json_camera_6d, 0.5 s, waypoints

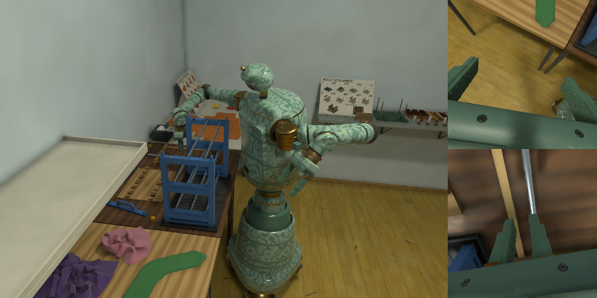R -252 -3 1992, 0 89 46, 9 -45 89, 19. L 225 130 1206, -60 78 15, -17 -31 93, 110. Base. Camera 1004, 2 -89 -46
{"right": {"position": [-0.252, -0.003, 1.992], "rotation": [-0.996, -0.041, 0.075, 0.086, -0.455, 0.887], "gripper": 0.019}, "left": {"position": [0.225, 0.130, 1.206], "rotation": [-0.778, -0.538, -0.325, -0.173, -0.314, 0.933], "gripper": 0.110}, "base": [0.000, 0.000, 0.000]}

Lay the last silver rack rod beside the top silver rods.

{"right": {"position": [-0.251, 0.041, 2.034], "rotation": [-0.988, -0.087, 0.128, 0.153, -0.449, 0.880], "gripper": 0.019}, "left": {"position": [0.224, 0.131, 1.206], "rotation": [-0.778, -0.538, -0.326, -0.174, -0.314, 0.933], "gripper": 0.110}, "base": [0.000, 0.000, 0.000]}
